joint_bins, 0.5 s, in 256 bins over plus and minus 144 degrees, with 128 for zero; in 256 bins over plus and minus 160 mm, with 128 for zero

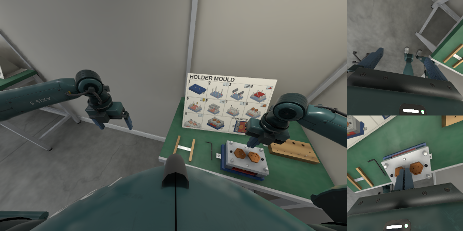R joints 34 72 -42 127 74 -94 69, 340 -310 130, 0 0 -100, -35 -94 0, 2. L joints 80 60 -85 117 -96 89 -123, 400 248 161, 0 0 -100, 0 -100 0, 110. Torso joints 428. Base. Camera 108 1 555, 67 1 -74, 1 -100 0

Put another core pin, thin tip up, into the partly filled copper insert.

128 124 126 128 125 127 127 0 128 128 128 128 128 128 128 255 128 128 128 128
